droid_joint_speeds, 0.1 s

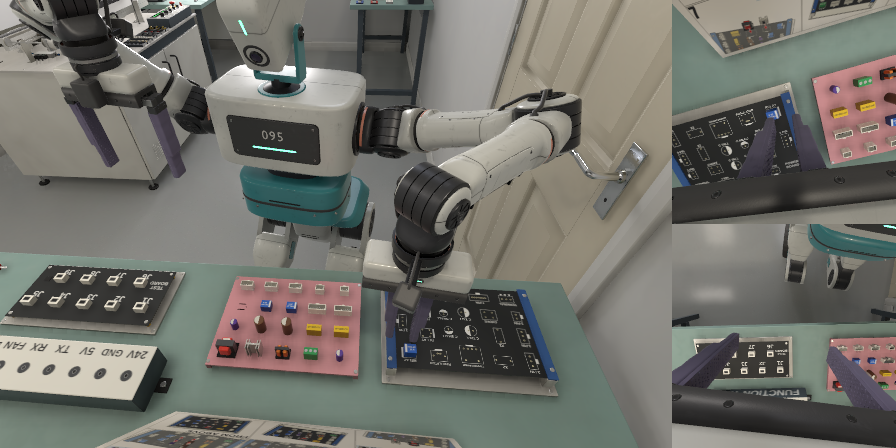R joints 155 36 -114 101 -38 100 -122, 334 -165 241, 0 0 -100, 0 100 0, 128. L joints 132 54 -120 96 -66 93 38, 456 323 93, 1 0 -100, 5 -100 0, 25. Torso joints 196. Base. Camera 753 302 583, -70 -19 -69, -25 97 -1

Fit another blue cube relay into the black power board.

[0.01, 0.00, 0.00, 0.00, 0.00, 0.00, 0.01, 0.00, -0.02, -0.40, 0.11, 0.22, 0.20, -0.21, -0.76, 0.80, 0.000, 0.000, 0.000, 0.00]
